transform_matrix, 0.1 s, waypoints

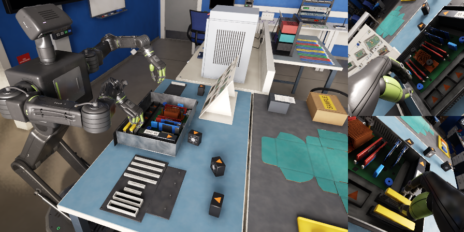R 352 101 83, 1 0 -100, 100 -1 1, 10, tips 15 32 124, 24 57 125, 6 57 125, -10 43 56, -22 42 51. L 349 398 192, 1 0 -100, -96 26 -1, 13, tips 15 -33 125, 24 -61 125, 7 -61 125, -10 -40 66, -22 -39 60. Base. Camera 789 -716 745, -24 80 -56, 95 30 3
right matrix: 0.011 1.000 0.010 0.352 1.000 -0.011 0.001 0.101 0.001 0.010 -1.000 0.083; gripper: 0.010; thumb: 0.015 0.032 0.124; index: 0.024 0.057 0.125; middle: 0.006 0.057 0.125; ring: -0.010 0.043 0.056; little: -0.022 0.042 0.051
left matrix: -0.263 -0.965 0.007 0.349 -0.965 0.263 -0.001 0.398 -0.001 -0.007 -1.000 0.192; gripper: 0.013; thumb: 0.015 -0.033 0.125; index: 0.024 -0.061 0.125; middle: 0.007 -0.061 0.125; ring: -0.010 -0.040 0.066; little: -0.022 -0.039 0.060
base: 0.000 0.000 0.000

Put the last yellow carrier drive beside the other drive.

right matrix: 0.003 1.000 0.008 0.352 1.000 -0.003 -0.004 0.100 -0.004 0.008 -1.000 0.069; gripper: 0.000; thumb: 0.018 0.054 0.116; index: 0.022 0.046 0.121; middle: 0.005 0.046 0.120; ring: -0.010 0.042 0.056
left matrix: -0.266 -0.964 0.007 0.350 -0.964 0.266 0.002 0.398 -0.004 -0.007 -1.000 0.192; thumb: 0.015 -0.032 0.124; ring: -0.010 -0.041 0.065; little: -0.021 -0.039 0.060
base: 0.000 0.000 -0.001
